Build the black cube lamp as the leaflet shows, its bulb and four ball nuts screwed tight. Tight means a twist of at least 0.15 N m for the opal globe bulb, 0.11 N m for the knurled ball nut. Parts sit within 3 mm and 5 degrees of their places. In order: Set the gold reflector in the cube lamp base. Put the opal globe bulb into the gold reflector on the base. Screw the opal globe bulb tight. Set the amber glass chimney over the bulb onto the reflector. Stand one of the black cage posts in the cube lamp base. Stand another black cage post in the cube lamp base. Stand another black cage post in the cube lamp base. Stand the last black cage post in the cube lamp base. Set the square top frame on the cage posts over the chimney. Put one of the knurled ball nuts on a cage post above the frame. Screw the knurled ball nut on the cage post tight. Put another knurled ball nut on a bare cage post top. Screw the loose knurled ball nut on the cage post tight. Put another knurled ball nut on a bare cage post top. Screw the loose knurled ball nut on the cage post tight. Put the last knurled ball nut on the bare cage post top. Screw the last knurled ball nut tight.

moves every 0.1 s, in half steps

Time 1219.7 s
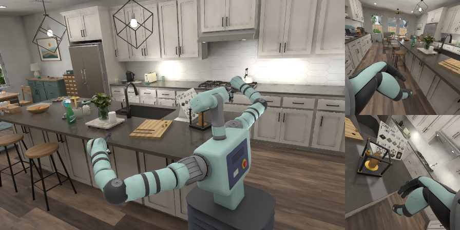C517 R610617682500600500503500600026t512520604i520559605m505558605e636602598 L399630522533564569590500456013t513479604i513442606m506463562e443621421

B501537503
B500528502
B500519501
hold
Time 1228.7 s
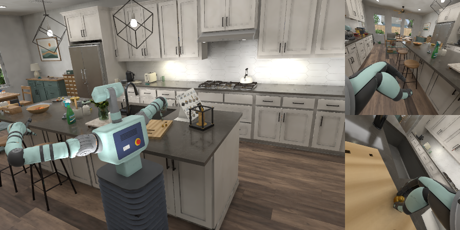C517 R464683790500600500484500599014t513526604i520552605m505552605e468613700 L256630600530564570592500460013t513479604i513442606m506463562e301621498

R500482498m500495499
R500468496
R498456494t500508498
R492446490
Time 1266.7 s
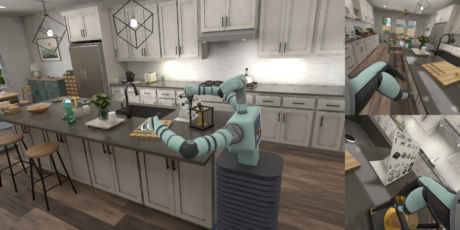C517 R533643747499600499535501594013t512526604i519551605m506552605e602604714 L454630589521564574596500473013t513479604i513442606m506463562e513620493

R502496498502564498500t500503500i500499500m500499500
R502496500502530498500t500499500i500501500m500501500
R504498500500500500500i500501500m500501500
R506498498500478500500t501498500i500502500m500502500
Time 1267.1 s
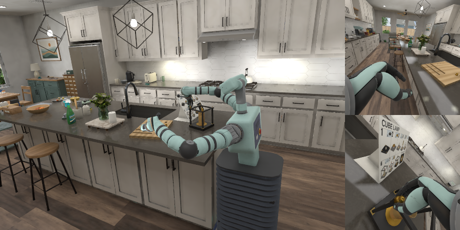C517 R533643747500600500550500587016t512525604i520553605m505554605e594602710 L453630589521564574596500473013t513479604i513442606m506463562e513620493

R506498500500446500500t501498500i500503500m500503500
R504498500500416500500t500497500i499503500
R504496500500404500500
R504496500500402500500i500502500m500502500
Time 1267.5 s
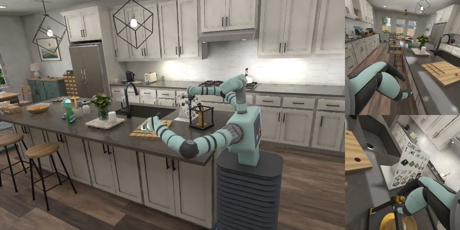C517 R533643747500600500491500600022t512522604i519556605m505556605e608605716 L454630589521564574596500473013t513479604i513442606m506463562e513620493

R504496500500400500500i501502500
R502496500500400502500t500499500
R502496500500402502500
R504496500500402502500
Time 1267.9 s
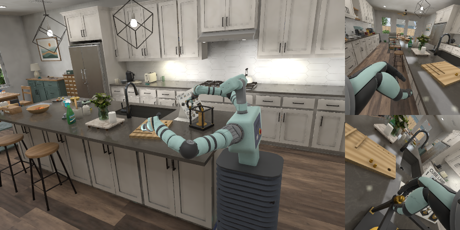C517 R533643747501600500426500567024t512521604i520557605m505558605e622610719 L454630589521564574596500473013t513479604i513442606m506463562e513620493

R504496500500402502500i500501500
R502496502500402500500
R502496502498402500500
R500498500498402502500t501502500i500498500m500498500
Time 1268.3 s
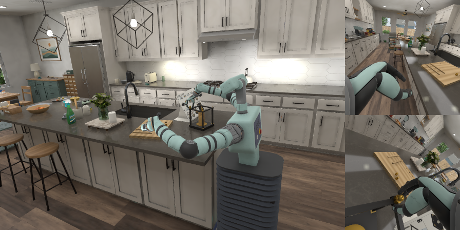C517 R533642748501600500400501500025t512521604i520558605m505558605e622615720 L454630589521564574596500473013t513479604i513442606m506463562e513620493

R500498500500402502500t501505500i500496500m500496500
R502500498500408500500m500496500
R502498496500438500500t500504500i500496500m500496500
R502498496502470500500t500501500i500499500m500499500
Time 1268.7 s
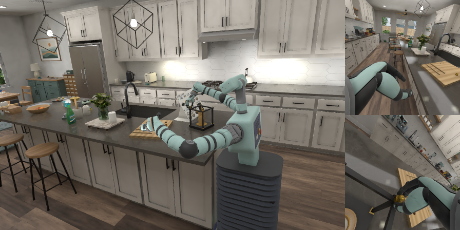C517 R533643748499600500416499446016t513525604i520554605m505553605e606618718 L453630589521564574596500473013t513479604i513442606m506463562e513620493

R504496498502500498500t500505498i499498499m500498499
R504496498500524498500t501510497i499496499m500496498
R504496498500556500500t501508498
R504496498500584500500t501508498e581486516
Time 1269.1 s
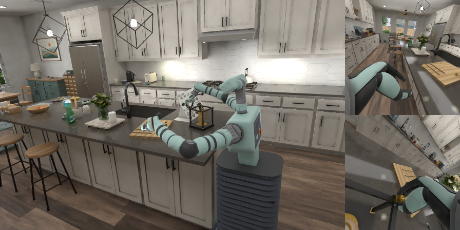C517 R533643748501600500404501472013t513527604i520554605m506553604e612618719 L454630589521564574596500473013t513479604i513442606m506463562e513620493

R504496498500596500500t501508498i499495499m499496499
R502496496500598502500t501509498
R500496496500598502500t502509497i499494498m500495498
R500496498500598502500t502510497
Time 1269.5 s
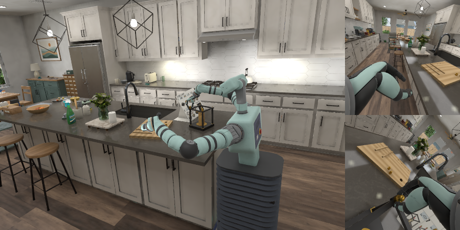C517 R533643747501600500410501544013t512528604i520553605m505552604e624612720 L454630589521564574596500473013t513479604i513442606m506463562e513620493

R500496498500598502500
R502496498500598500500
R500496498502598500500
R500496498502598500500
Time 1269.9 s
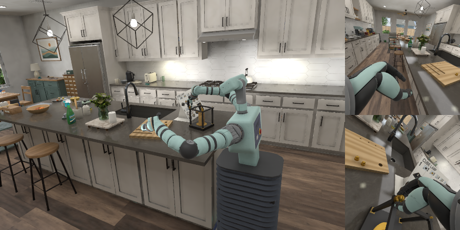C517 R533643747500600499463501593013t512527604i520553605m506552604e618608719 L454630589521564574596500473013t513479604i513442606m506463562e513621494

R500496500502598500500
R502498500502600498500
R502496500500600498500
R500496500500592498500t502508498i500496499m499496499
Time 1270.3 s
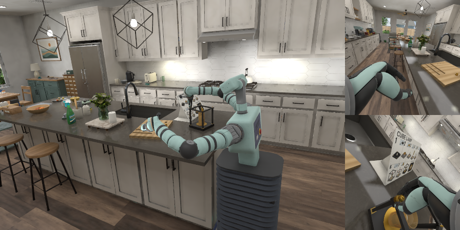C517 R533643747500600499535501594013t512527604i520553605m506552604e602604714 L454630588521564574596500473013t513479604i513442606m506463562e513620493

R502496500502564498500t501503500i500499500m500499500
R504496500504534500500t501500500i500501500m500501500
R504496500t501499500i500502500
Rt501499500i500503500m500502500
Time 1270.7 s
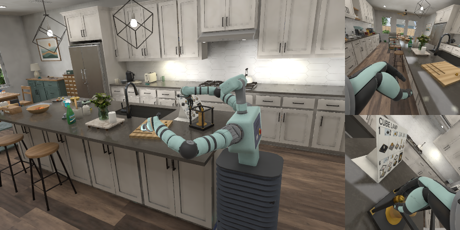C517 R533642747500600500555500583016t511525604i520554605m506553605e593602709 L454630589521564574596500473013t513479604i513442606m506463562e513620493

Rt501498500i500503500m500502500
Rm500503500
Rt501498499i499500500
hold
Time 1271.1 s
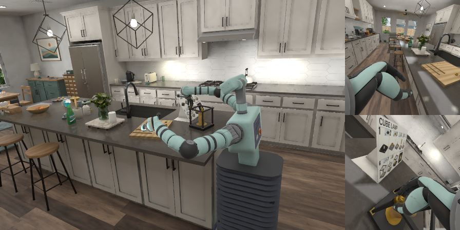C517 R533642747500600501555500583021t512523604i519556605m506556605e593602709 L454630589521564574596500473013t513479604i513442606m506463562e513620493

R504498500500490500500t501499500i500500501
R504498500500474500500t500498500i501501500m500501500
R504498498498448500500
R504496500500424500500t500501501i500497500m500498501
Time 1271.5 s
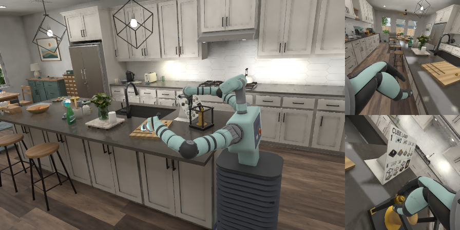C517 R533643747500600500529500596023t512521604i520557605m506557605e599603712 L454630589521564574596500473013t513479604i513442606m506463562e513620493

R506496500500412500500t500504501m500496501
R504496500500416500500i500496500
R504496500500442502500t500505500i500496500m500495500
R502496500500470502500t501506499m499497499
